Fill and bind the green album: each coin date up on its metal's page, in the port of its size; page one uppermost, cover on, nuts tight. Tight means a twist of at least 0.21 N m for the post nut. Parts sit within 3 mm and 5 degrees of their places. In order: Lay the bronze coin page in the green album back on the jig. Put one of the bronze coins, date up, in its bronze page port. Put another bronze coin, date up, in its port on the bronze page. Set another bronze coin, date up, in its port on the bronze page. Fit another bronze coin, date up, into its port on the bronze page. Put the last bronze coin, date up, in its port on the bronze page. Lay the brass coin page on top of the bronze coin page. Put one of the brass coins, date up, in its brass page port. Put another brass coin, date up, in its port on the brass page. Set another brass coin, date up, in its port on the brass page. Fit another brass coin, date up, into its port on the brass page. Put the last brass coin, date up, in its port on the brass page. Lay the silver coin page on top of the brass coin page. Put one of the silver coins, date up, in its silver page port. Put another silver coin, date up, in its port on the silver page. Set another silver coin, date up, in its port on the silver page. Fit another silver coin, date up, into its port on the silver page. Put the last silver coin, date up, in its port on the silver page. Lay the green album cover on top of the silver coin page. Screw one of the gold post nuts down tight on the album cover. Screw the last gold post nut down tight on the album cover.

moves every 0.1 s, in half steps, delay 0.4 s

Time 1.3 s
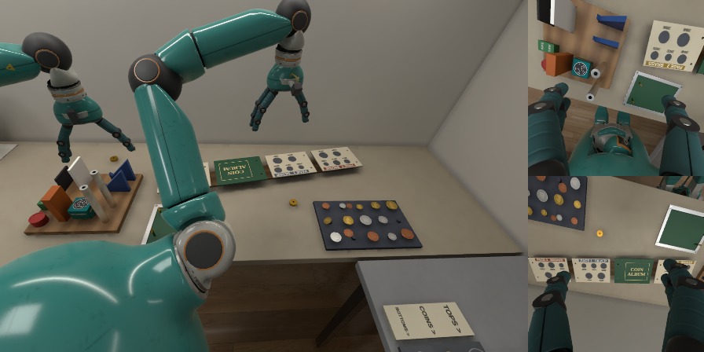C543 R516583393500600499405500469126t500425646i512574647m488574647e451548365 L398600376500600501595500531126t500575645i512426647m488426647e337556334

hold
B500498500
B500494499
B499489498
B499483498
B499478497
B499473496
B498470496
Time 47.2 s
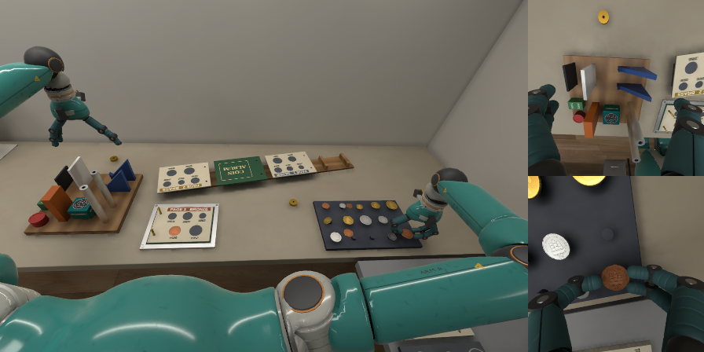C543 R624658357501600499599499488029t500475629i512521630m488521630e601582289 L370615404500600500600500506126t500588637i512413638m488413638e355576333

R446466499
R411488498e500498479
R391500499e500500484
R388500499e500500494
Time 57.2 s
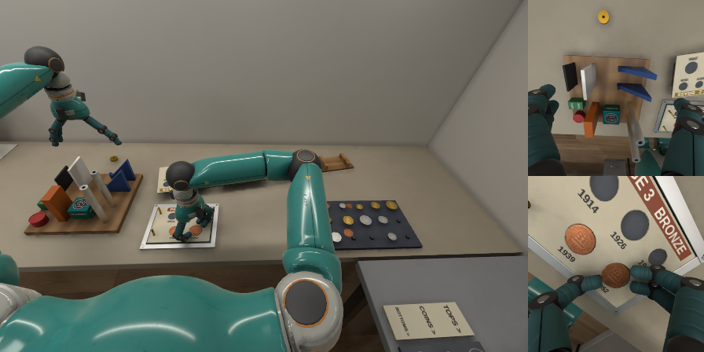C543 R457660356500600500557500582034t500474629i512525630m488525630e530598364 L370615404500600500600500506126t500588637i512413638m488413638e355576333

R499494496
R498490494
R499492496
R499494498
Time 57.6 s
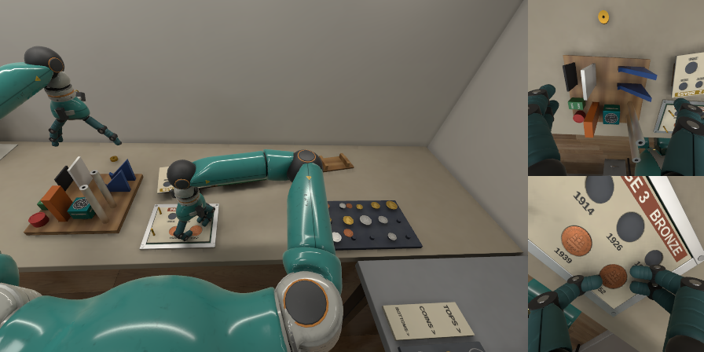C543 R457660357500600500557500582034t500474629i512525630m488525630e531598364 L370615404500600500600500506126t500588637i512413638m488413638e355576333

hold
hold
hold
R503490500t500501500m500499500
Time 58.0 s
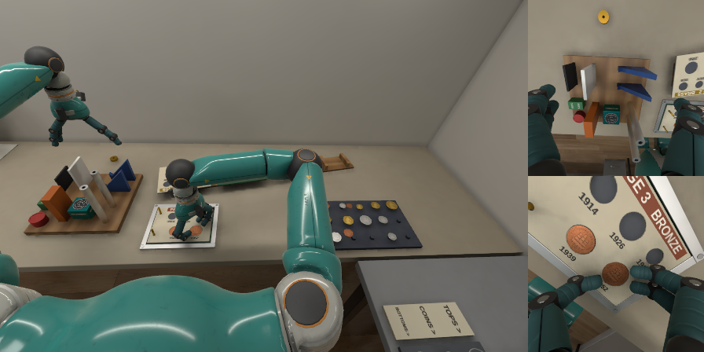C543 R456659356500600500557500582034t500474629i512525630m488525630e530597364 L370615404500600500600500506126t500588637i512413638m488413638e355576333

R507478502t500503499i500498499m500498499
R527470506t500501500i500499500m500499500
R552468514t500502500i500498500m500498500
R579474521t500503499i500497500m500497500
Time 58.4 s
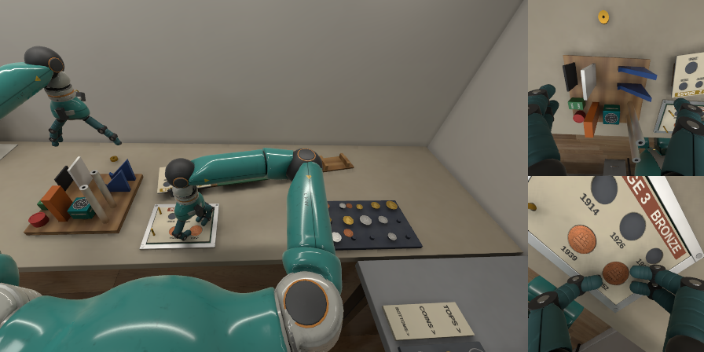C543 R456658356500600500557500582034t500474629i512525630m488525630e530597364 L370615404500600500600500506126t500588637i512413638m488413638e355576333

R599484525t500499500i500500501m500500501e597488474
R606490527t500501500i500499500m500499500e605486465
R607494529t500499500
R609500527t500502499i500498499m500497499
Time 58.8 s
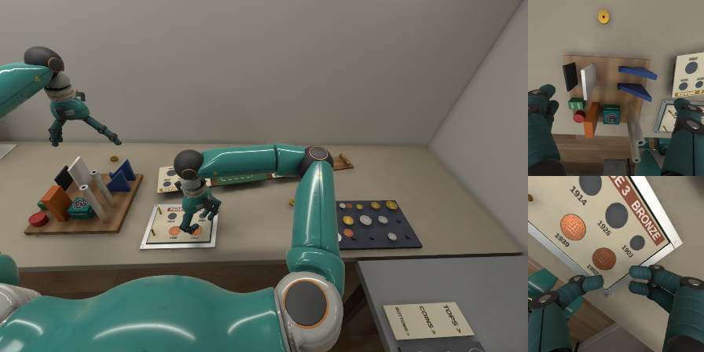C543 R464652359500600501557500582030t500476629i512524630m488523630e536594363 L370615404500600500600500506126t500588637i512413638m488413638e355576333

R609498527t500500501i500499500m500499500
R609500527500500497500t500500501m500500501
R609500527m500501501
R609500527m500501500
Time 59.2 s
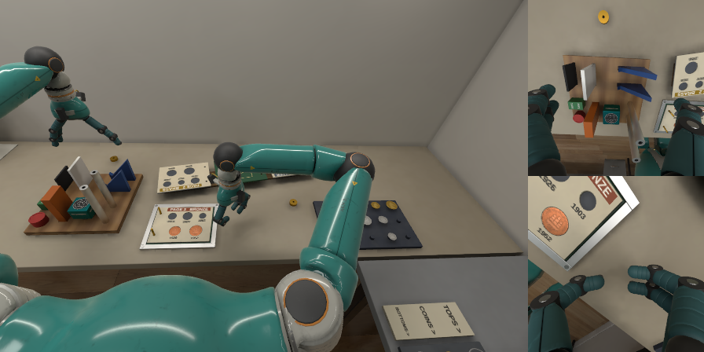C543 R487650364500600501557500582028t500477629i512522630m488522630e558592356 L370615404500600500600500506126t500588637i512413638m488413638e355576333

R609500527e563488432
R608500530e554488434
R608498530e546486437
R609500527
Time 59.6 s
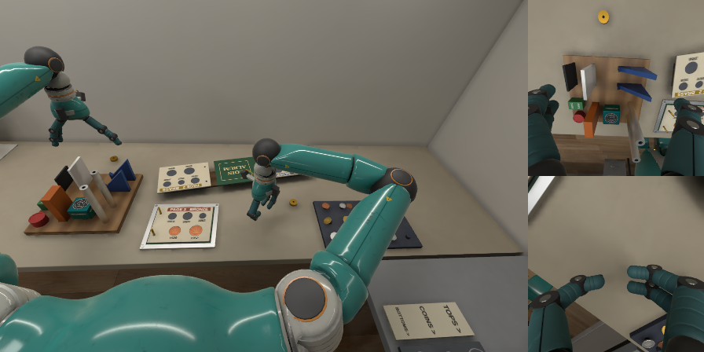C543 R510650370501600501557499582027t500477629i512522630m488522631e577592343 L370615404500600500600500506126t500588637i512413638m488413638e355576333

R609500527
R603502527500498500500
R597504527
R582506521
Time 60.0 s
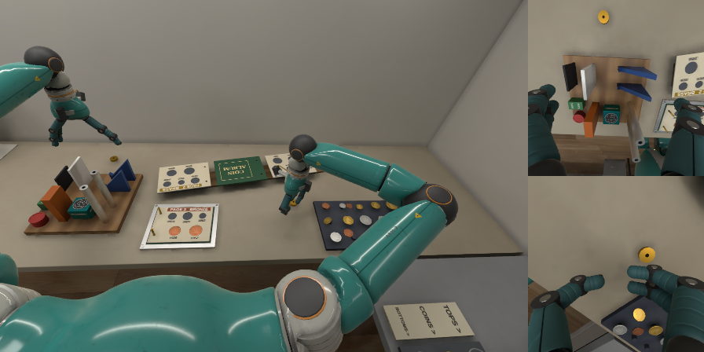C543 R534650376501600501557499582028t500477630i512522630m488522630e589590329 L370615404500600500600500506126t500588637i512413638m488413638e355576333

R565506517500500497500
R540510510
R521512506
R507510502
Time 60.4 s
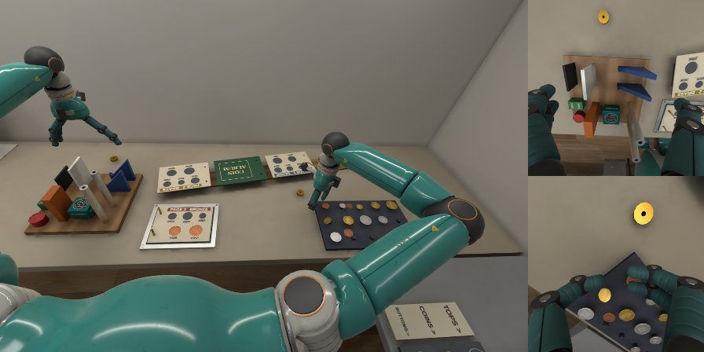C543 R555650382500600500557499582028t500477630i512522630m488522630e594589319 L370615404500600500600500506126t500588637i512413638m488413638e355576333

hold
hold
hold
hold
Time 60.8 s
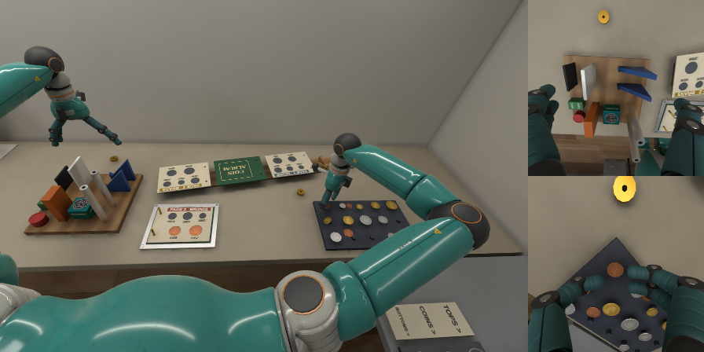C543 R563652384501600500557499582028t500477630i512522630m488522630e596589317 L370615404500600500600500506126t500588637i512413638m488413638e355576333

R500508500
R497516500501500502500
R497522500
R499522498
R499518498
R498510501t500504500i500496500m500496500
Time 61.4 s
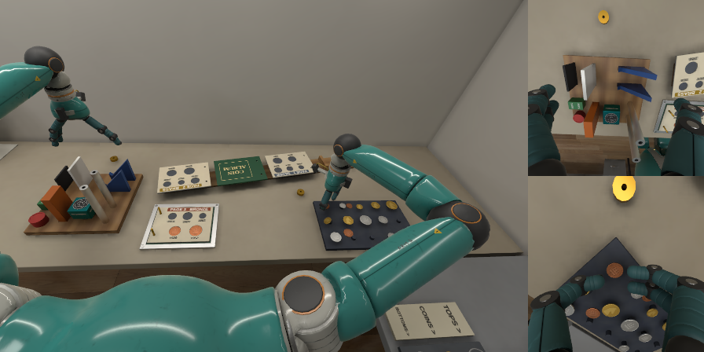C543 R563653384502600501557499582028t500477630i512522630m488522630e596589317 L370615404500600500600500506126t500588637i512413638m488413638e355576333

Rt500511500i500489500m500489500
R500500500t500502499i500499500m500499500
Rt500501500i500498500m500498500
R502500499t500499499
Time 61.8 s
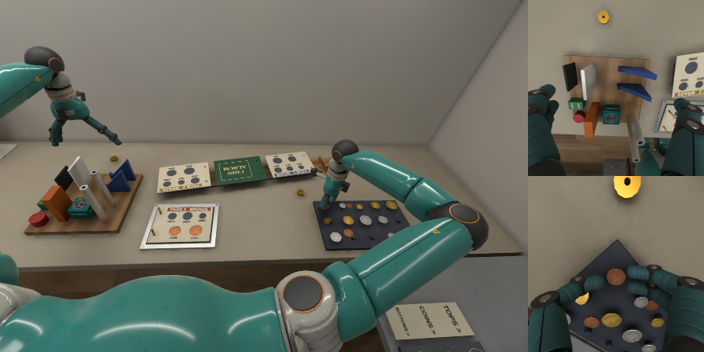C543 R563658383501600501557499582028t500477630i512522630m488522630e596590317 L370615404500600500600500506126t500588637i512413638m488413638e355576333

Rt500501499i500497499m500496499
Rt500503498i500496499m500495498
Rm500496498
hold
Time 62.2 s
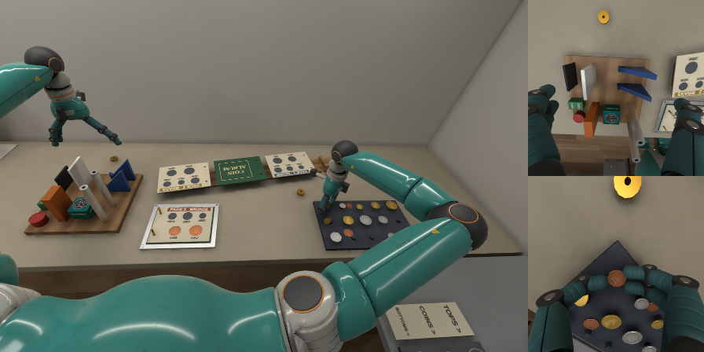C543 R563658383501600501557499582019t500481629i512517630m488518631e596590317 L370615404500600500600500506126t500588637i512413638m488413638e355576333

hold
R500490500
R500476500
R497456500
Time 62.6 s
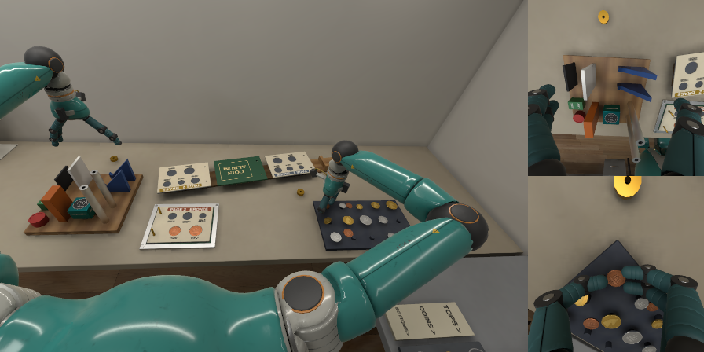C543 R563658383501600501557499582018t500481629i512515630m488517631e596590317 L370615404500600500600500506126t500588637i512413638m488413638e355576333

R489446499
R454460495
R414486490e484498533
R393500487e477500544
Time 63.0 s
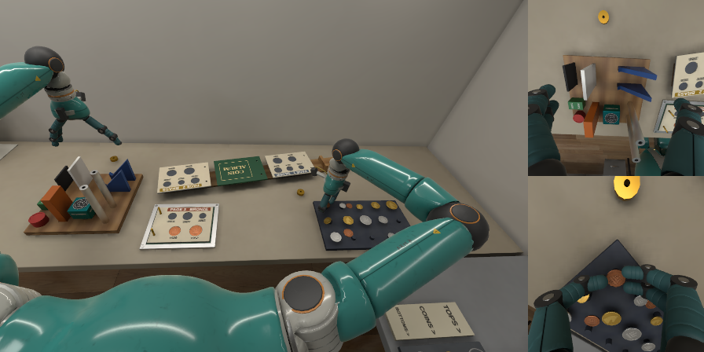C543 R563656383501600501557499582017t500481629i512515630m488517631e596590317 L370615404500600500600500506126t500588637i512413638m488413638e355576333

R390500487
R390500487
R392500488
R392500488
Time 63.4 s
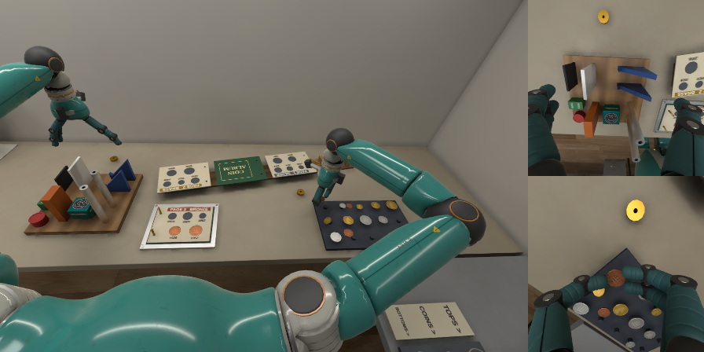C543 R553648382501600501557499582017t500481629i512515630m488517631e594588320 L370615403500600500600500506126t500588637i512413638m488413638e355576333

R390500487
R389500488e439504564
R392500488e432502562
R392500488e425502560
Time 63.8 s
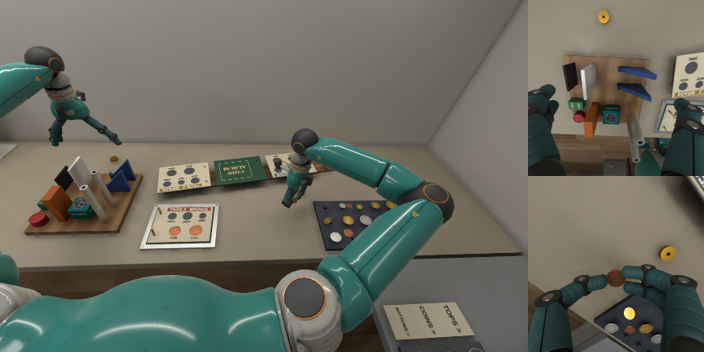C543 R530648380501600501557498582017t500481629i512515630m488517631e587590332 L370615404500600500600500506126t500588637i512413638m488413638e355576333

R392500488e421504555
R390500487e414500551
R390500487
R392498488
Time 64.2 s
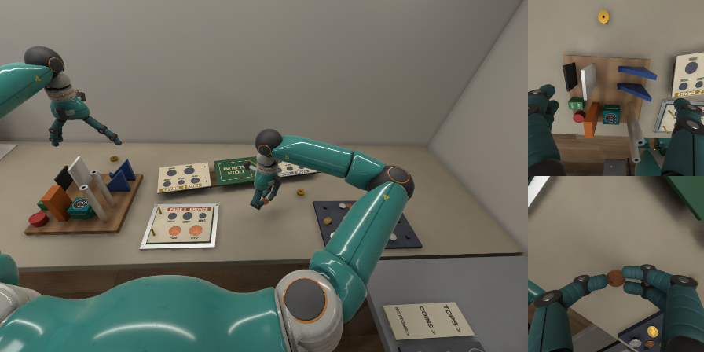C543 R506648377501600501557499582017t500481629i512515630m488517631e573591346 L370615404500600500600500506126t500588637i512413638m488413638e355576333

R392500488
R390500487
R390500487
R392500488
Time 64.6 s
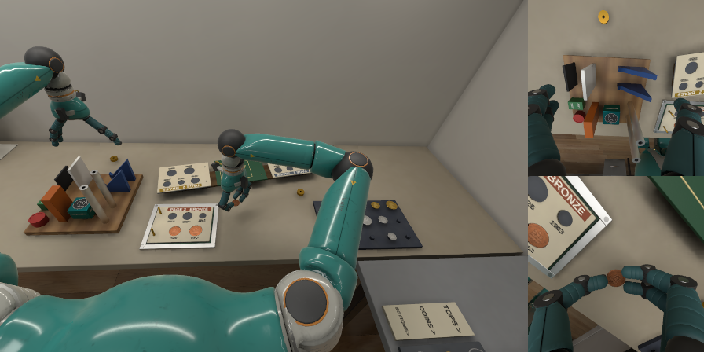C543 R483648374501600501557499582017t500481629i512515630m488517631e555592357 L370615404500600500600500506126t500588637i512413638m488413638e355575333

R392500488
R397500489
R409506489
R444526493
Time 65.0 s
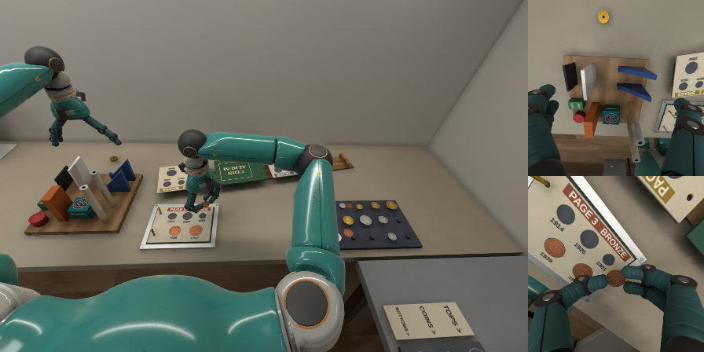C543 R459648372501600500557499582017t500481629i512515630m488517631e532593363 L370615404500600500600500506126t500588637i512413638m488413638e355575333

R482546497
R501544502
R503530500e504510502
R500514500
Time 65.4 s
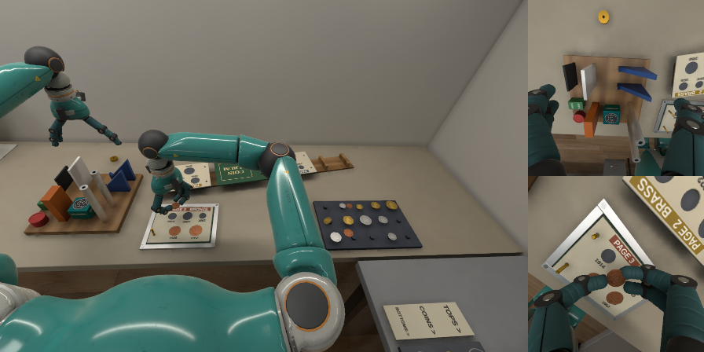C543 R437648369501600500557499582017t500481629i512515630m488517631e511593363 L370615404500600500600500506126t500588637i512413638m488413638e355575333

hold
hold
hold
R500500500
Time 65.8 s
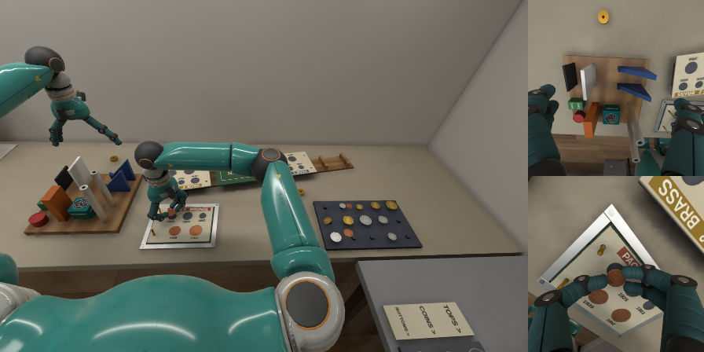C543 R435657369501600500557499582017t500481629i512515630m488517631e509597363 L370615404500600500600500506126t500588637i512413638m488413638e355575333

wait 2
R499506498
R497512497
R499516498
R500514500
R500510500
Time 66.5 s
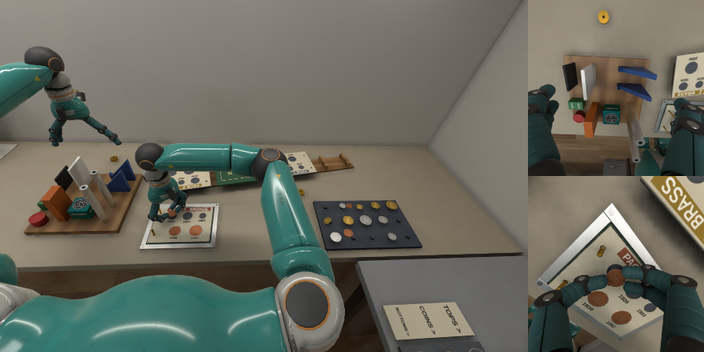C543 R435657369501600501557499582017t500481629i512515630m488517631e509597363 L370615404500600500600500506126t500588637i512413638m488413638e355575333

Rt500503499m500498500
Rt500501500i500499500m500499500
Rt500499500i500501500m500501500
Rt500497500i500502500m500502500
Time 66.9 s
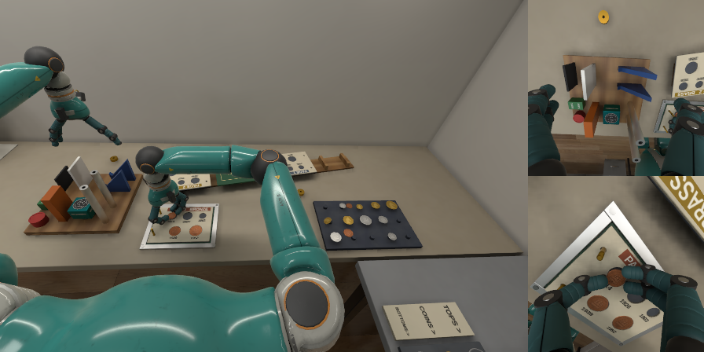C543 R435660369501600501557499582017t500481629i512515630m488517631e509599363 L370615404500600500600500506126t500588637i512413638m488413638e355575333

Rt500496500i500504500m500504500
Rt500498500i500504500
hold
Ri500502500
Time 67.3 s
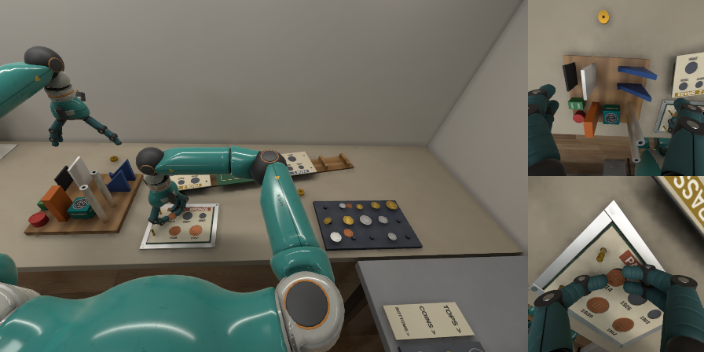C543 R435660369501600501557499582018t500481630i512515630m488517631e509599363 L370615404500600500600500506126t500588637i512413638m488413638e355575333

hold
R503500503
R504498507
R505498509
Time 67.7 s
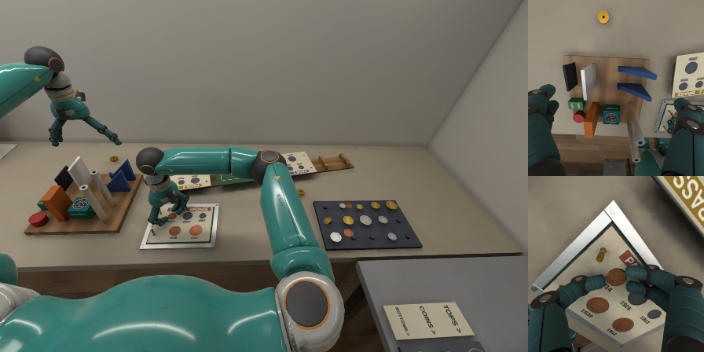C543 R435660369501600501557499582025t500478629i512520630m488521631e509599363 L370615404500600500600500506126t500588637i512413638m488413638e355575333

R504500505
R499500498
R495500494
R494500490
R494500490
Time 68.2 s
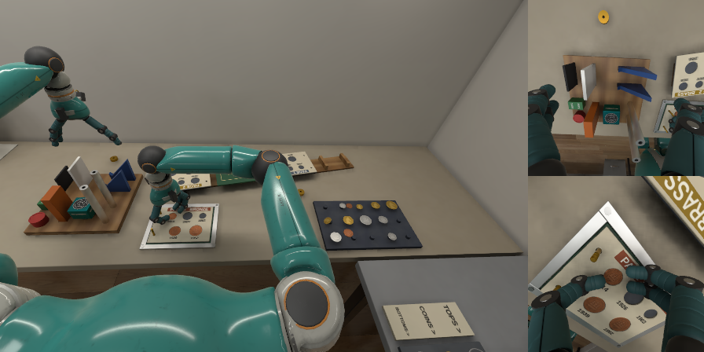C543 R436660370501600501557499582025t500478630i512520630m488521631e509599363 L370615404500600500600500506126t500588637i512413638m488413638e355575333

hold
hold
hold
R500490500t500502500i500499500m500499499
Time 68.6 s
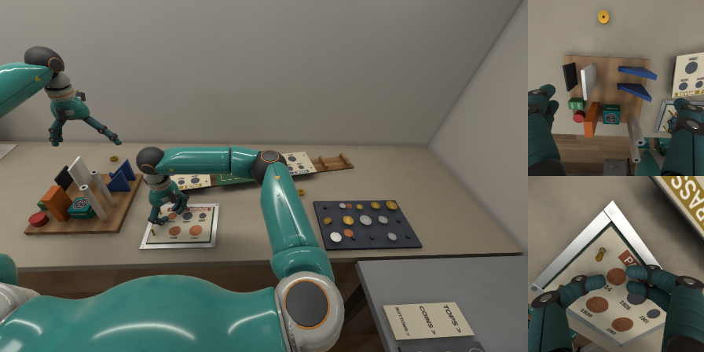C543 R435660369501600501557499582025t500478630i512520630m488521631e509599363 L370615404500600500600500506126t500588637i512413638m488413638e355575333

R506478500t500504498i500498499m500497498
R524466503500498500500t500501500i500499500m500499500
R545462506t500502499i500498499m500498499
R572468509500496500500t500503499i500497499m500497499
R593476512
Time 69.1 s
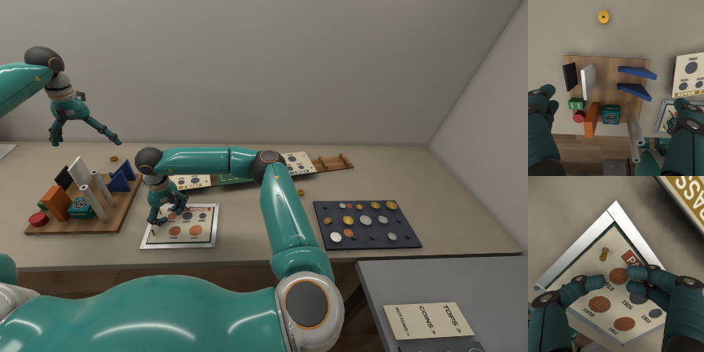C543 R434660368501600501557499582024t500478630i512520630m488520631e508598363 L370615404500600500600500506126t500588637i512413638m488413638e355575333

R604486513497496500500t500500501i500500501m500499501
R607492513497494500500t500500501i500500501m500500501
R608498515499494498500t500499501i500501501m500501501
R608500515499494498500t500499501
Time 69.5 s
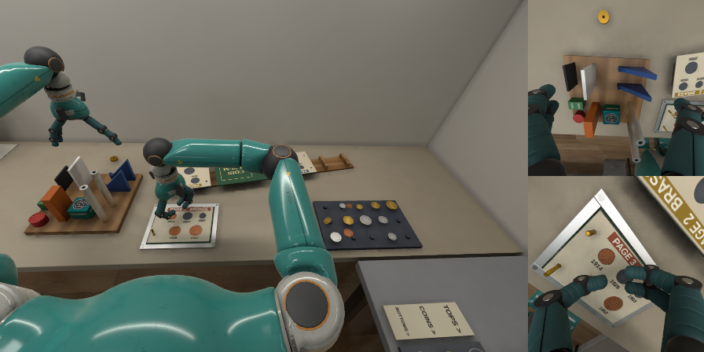C543 R443652370500600501555499583019t500481628i512518630m488518630e517594364 L370615404500600500600500506126t500588637i512413638m488413638e355575333

R608500515500494500500e598492470
R607500513500494500500
R607500513499494498500
R608500515499494498500
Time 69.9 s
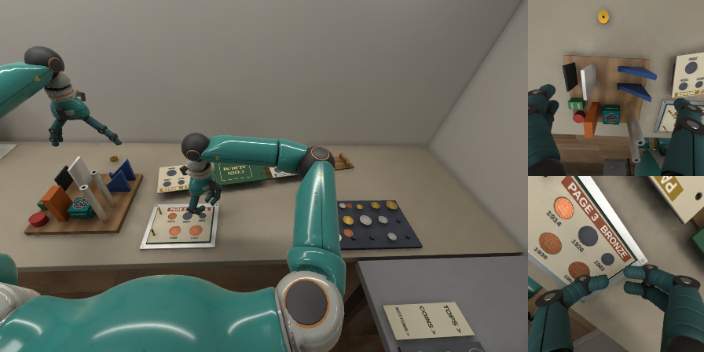C543 R466650372500600500552500585017t500482629i512517630m488517630e540594362 L370615404500600500600500506126t500588637i512413638m488413638e355575333

R608500515500494500500
R607500513500494500500
R607500513500494497500
R608500515500494497500e561484439
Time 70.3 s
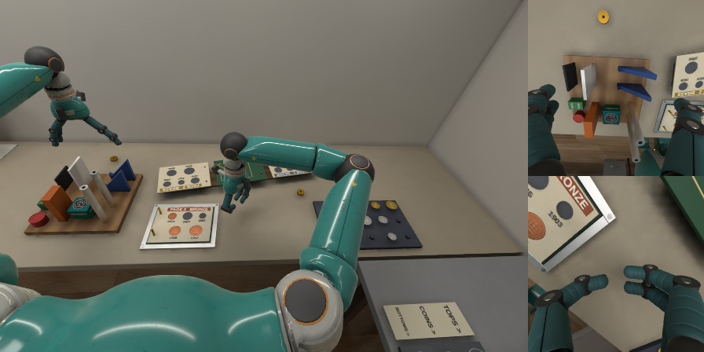C543 R489650375500600500548500588018t500482630i512517630m488517630e561593354 L370615404500600500600500506126t500588637i512413638m488413638e355576333

R608500515500494500500
R608500515500494500500
R608500515500494500500
R607500513500494500500
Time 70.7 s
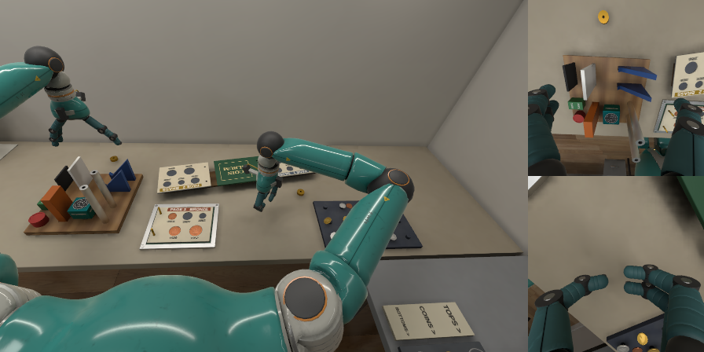C543 R513650378500600500544499590018t500482630i512517630m488517630e578593342 L370615404500600500600500506126t500588637i512413638m488413638e355576333

R607500513
R608500515499496498500
R608500515500494497500
R607502513502494499500
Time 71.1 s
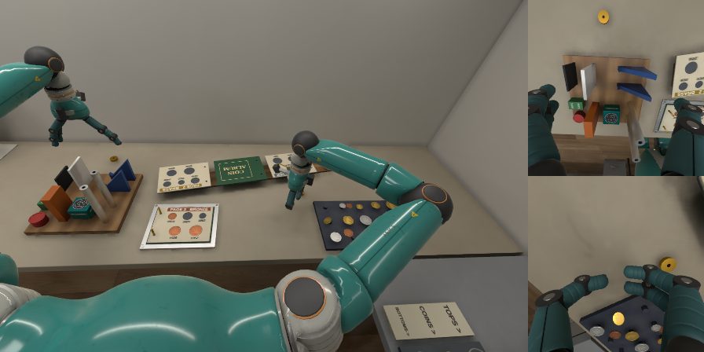C543 R536650381500600501540499592018t500482630i512517630m488517630e589591329 L370615404500600500600500506126t500588637i512413638m488413638e355576333

R603504511500494500500
R596504512500496500500
R581504511502496499500
R563506509
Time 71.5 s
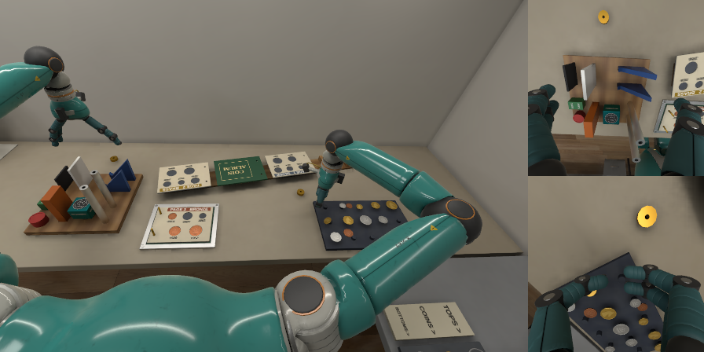C543 R559650384501600500537500593018t500482630i512517630m488517630e595589318 L370615404500600500600500506126t500588637i512413638m488413638e355576333

R539510506
R518514503
R506510500
hold
